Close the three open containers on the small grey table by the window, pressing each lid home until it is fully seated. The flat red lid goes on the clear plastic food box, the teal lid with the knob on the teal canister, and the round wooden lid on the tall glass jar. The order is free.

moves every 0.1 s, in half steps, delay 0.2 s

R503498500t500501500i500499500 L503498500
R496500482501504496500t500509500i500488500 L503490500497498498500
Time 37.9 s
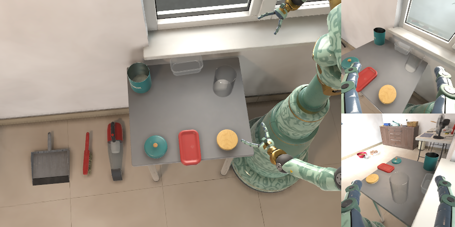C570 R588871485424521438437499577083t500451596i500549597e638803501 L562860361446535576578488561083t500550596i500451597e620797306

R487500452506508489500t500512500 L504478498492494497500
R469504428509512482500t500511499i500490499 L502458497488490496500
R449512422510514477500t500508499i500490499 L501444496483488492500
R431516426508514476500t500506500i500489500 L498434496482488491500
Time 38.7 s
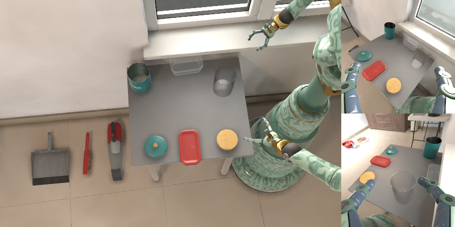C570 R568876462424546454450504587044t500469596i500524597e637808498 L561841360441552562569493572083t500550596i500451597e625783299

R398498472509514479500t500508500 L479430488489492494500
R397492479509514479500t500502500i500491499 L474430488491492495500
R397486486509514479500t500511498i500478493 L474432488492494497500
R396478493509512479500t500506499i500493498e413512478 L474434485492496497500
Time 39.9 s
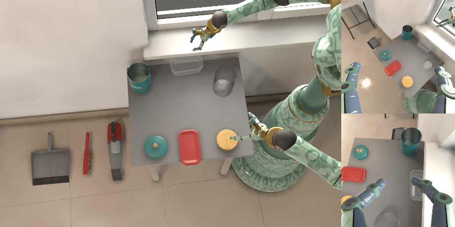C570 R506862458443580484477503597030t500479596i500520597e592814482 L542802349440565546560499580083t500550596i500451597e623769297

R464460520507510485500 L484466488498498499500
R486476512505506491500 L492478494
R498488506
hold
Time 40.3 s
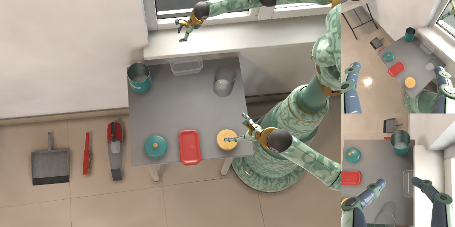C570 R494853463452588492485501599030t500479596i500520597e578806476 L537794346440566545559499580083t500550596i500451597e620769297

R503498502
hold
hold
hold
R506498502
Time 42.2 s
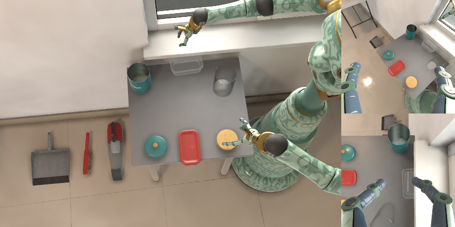C570 R494866464453588493485500599030t500479596i500520597e577817473 L537807346440566545559500580083t500550596i500451597e619781298

R504536501e496538495 L504536501e497542500
R503534500e496538495 L504534501e496542502
R502536501e495540494 L503536502e494544501
R502538501e495542494 L503538502e494546501
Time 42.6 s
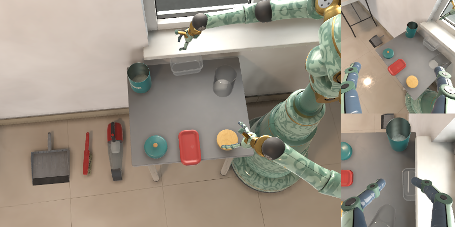C570 R494874464453588493485500599030t500479596i500520597e578826472 L537815345440566545559500581083t500550596i500451597e619789298

R504540501e496542495 L502540501e494546501
R504540501e496540495 L502540501e496544502
R503534502e496538495 L503536502e496542502
R502534501e496538495 L503534502e496542502
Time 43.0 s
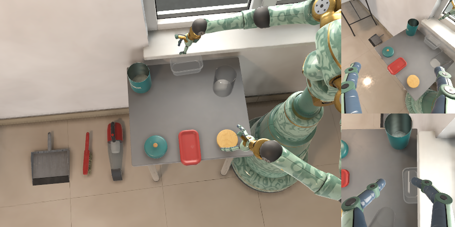C570 R494884464453588493485500599030t500479596i500520597e578838471 L537825346440566545559500581083t500550596i500451597e619801298

R503536500e496540495 L503536502e496542502
R504538501e496540495 L502536501e496544502
R503538502e496538495 L503536500e497542500
R502538501e495538494 L504538501e497542500
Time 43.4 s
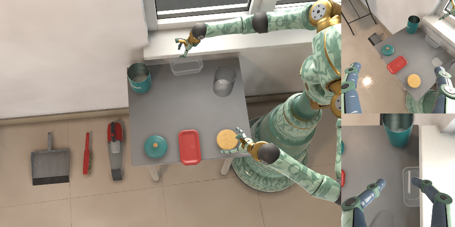C570 R494891464453588493485500599030t500479596i500520597e578844471 L537832346440566545559499581083t500550596i500451597e619807298

R503536500e496540495 L503538502e496542502
R504536501e496540495 L502536501e494544501
R503536502e496538495 L502536501e494542501
R502534501e495538496 L503536502e497542500
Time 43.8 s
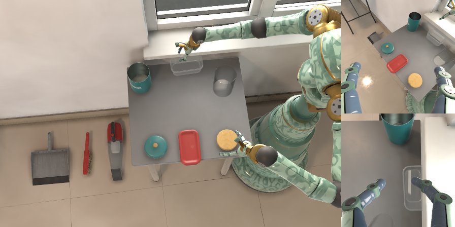C570 R494899464453588493485500599030t500479596i500520597e578853470 L537840346440566545559500581083t500550596i500451597e619815298

R502534501e495540496 L503534502e496542499
R502536501e495542496 L503536500e497544500
R504538501e496542495 L503538500e497546500
R504538501e496540495 L502538501e494544501
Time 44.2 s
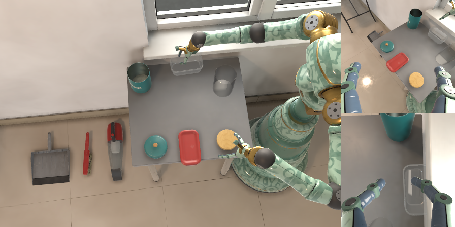C570 R494907464453588493485500599030t500479596i500520597e578862470 L537848346440566545559500580083t500550596i500451597e619824298

R503536500501500498500e496538495 L503536502e494540501
R502536501e495542496 L503536502e496542499
R502540501e496546495 L503540502e497548500
R502542501e498548493 L502544501e496550502
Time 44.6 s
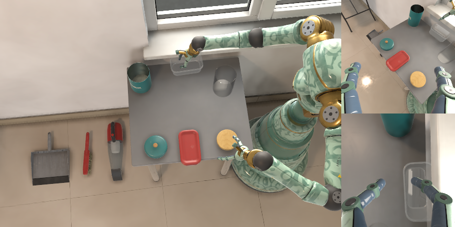C570 R494916464454588493486500599030t500479596i500520597e578873469 L537857346440566545559500581083t500550596i500451597e619834297

R503538500e499548494 L503540500e496548502
R503532502e498548496 L503532500e494548501
R503526502e498540496 L503524502e494540501
R502516501e498526493 L503516502e494528501
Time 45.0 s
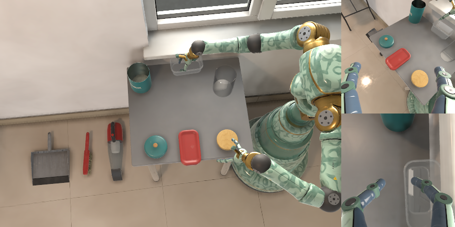C570 R494925464454588493485500599030t500479596i500520597e578884468 L537866345440566545559500581083t500550596i500451597e619844297

R503508500e499510492 L503508502e496516502
R503502500
R502500501499500502500
hold
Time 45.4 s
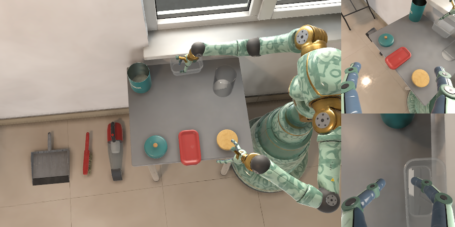C570 R494927464454588493485500599030t500479596i500520597e578888468 L537868346440566545559500580083t500550596i500451597e619848297

hold
R503502502t500501500i500499500
R504520505t500505500i500495500
R503538510501502498500
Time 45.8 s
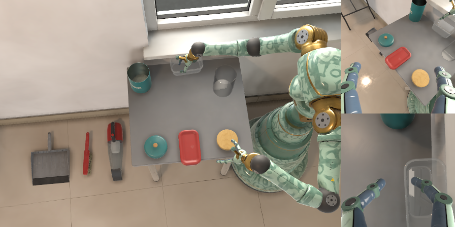C570 R494927464453588493485500599030t500480596i500520597e578888468 L537868346440566545559500581083t500550596i500451597e619848297

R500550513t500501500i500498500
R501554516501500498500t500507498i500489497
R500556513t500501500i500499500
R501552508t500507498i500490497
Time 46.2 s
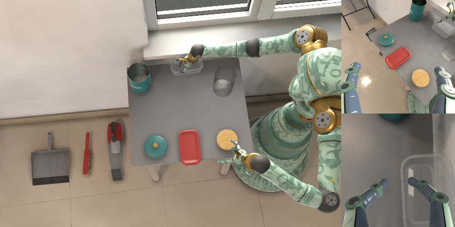C570 R494937466454589494486500599019t500484596i500515596e576887466 L537868346440566545559500581083t500550596i500451597e619848297

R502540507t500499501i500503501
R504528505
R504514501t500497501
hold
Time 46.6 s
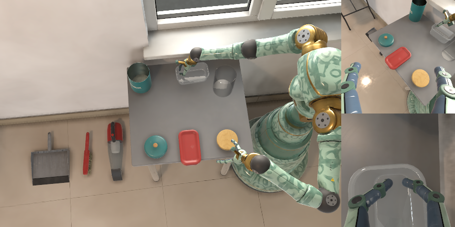C570 R494946468454589494486500599012t500488596i500510596e572884463 L537868346440566545559500581083t500550596i500451597e619848297

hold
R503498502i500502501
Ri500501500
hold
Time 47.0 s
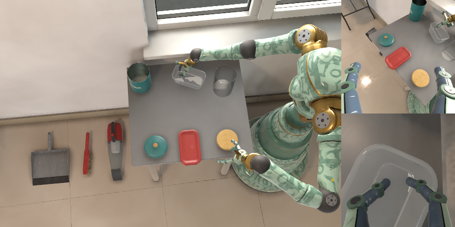C570 R494948468454589494486499599017t500485596i500514597e570882462 L537868346440566545559500581083t500550596i500451597e619848297

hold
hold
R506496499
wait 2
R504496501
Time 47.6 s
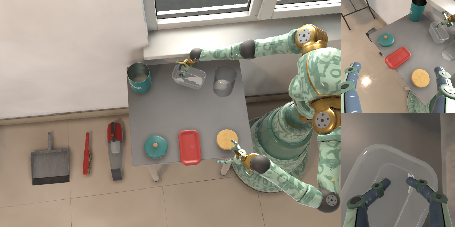C570 R494947467454589494486500599018t500485596i500515597e571883462 L537868346440566545559500580083t500550596i500451597e619848297

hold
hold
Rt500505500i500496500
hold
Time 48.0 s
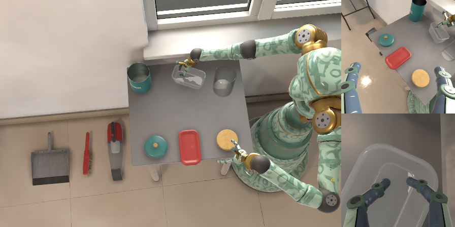C570 R494947467454589494486500599018t500485596i500515597e571883462 L537868346440566545559500581083t500550596i500451597e619848297

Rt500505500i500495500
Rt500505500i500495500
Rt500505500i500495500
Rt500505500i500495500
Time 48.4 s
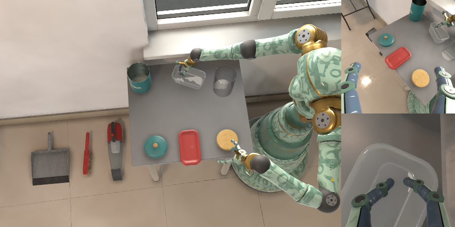C570 R494947468454589494486500599007t500492596i500510597e571883462 L537868346440566545559500581083t500550596i500451597e619848297

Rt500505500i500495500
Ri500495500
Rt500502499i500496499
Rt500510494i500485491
